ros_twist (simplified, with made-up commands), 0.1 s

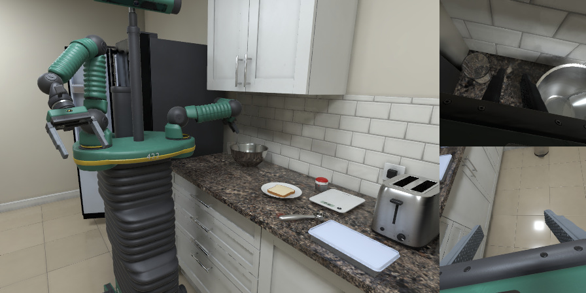R 378 -276 1232, 64 23 -73, 27 -96 -7, 110. L -171 771 1116, -5 62 -78, 100 0 -7, 30. Base. Camera 1237 -391 1429, -79 57 -23, 58 81 2

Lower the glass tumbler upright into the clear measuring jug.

right_twist: {linear: {x: -0.003, y: -0.002, z: 0.000}, angular: {x: 0.00, y: 0.00, z: 0.00}}
right_gripper: {position: 0.110}
left_twist: {linear: {x: 0.000, y: 0.000, z: 0.000}, angular: {x: 0.00, y: 0.00, z: 0.00}}
left_gripper: {position: 0.030}
cmd_vel: {linear: {x: -0.111, y: 0.036}, angular: {z: 0.00}}
